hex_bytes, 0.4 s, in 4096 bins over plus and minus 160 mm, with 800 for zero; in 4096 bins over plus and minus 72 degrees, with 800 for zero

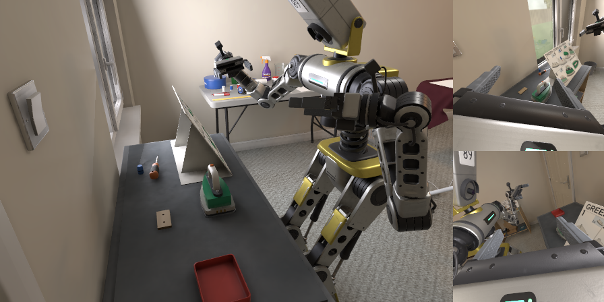R 24 217 1151, 23 7 -97, -96 17 -22, 110. L 162 206 643, -87 7 49, 47 42 78, 110. Base. Camera 574, -2 43 90, 100 4 0

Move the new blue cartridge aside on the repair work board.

7FF7FE7FA8008008000008018018078008008000007C5801758
